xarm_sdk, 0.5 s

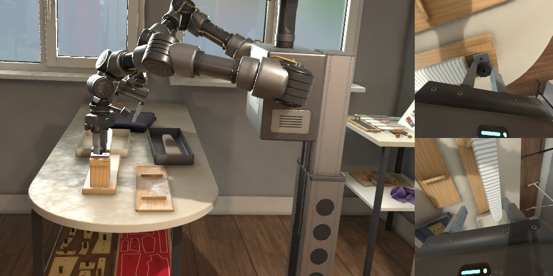R 587 -184 219, 34 5 -94, 94 7 34, 79. L 635 36 147, 1 0 -100, 39 92 0, 30. Base. Camera 384 1603 614, -6 -97 -25, -100 5 6
right.set_servo_cartesian([586.8, -183.5, 218.9, 160.1, -1.2, 94.7])
right.set_gripper_position(610)
left.set_servo_cartesian([635.4, 36.2, 147.3, 179.7, 0.3, 156.8])
left.set_gripper_position(229)
base.move(0.0, 0.0, 0.0)

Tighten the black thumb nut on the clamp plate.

right.set_servo_cartesian([586.9, -183.9, 218.7, 160.1, -1.2, 94.7])
left.set_servo_cartesian([635.1, 35.5, 147.3, 179.8, 0.3, 96.4])
left.set_gripper_position(145)
base.move(-0.2, 0.0, 0.0)
